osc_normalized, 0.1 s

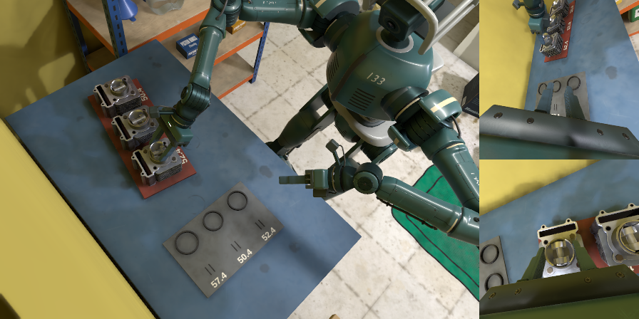R 660 -137 914, 58 3 -82, 3 -100 -2, 51. L 420 146 1003, 58 -58 -57, -70 0 -71, 22. Base. Camera 834 380 1866, -34 -35 -87, -85 51 13

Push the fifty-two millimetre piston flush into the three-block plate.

[0.003, 0.001, -0.004, -0.006, 0.004, -0.001, -0.21, 0.000, 0.000, 0.000, 0.000, 0.000, 0.000, 0.59, 0.000, 0.000, 0.000]
